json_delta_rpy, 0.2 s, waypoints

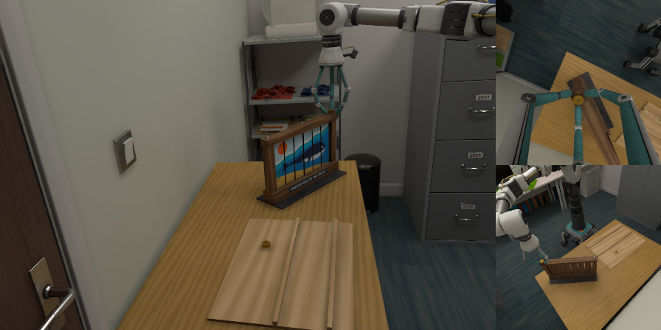R 429 -738 222, 0 0 -100, 24 97 0, 31, tips 0 -22 200, 19 11 200, -19 11 199. Base. Camera 679 574 595, 3 -92 -38, -100 0 -8

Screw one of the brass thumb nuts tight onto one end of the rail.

{"arm": {"position": {"x": 0.5, "y": 0.4, "z": -0.7}, "rotation": {"roll": 0.1, "pitch": 0.0, "yaw": 37.5}, "thumb": {"thumb_x": 0.0, "thumb_y": 0.1, "thumb_z": 0.0}, "index": {"index_x": 0.5, "index_y": -0.2, "index_z": 0.0}, "middle": {"middle_x": 0.2, "middle_y": 0.0, "middle_z": -0.1}}}
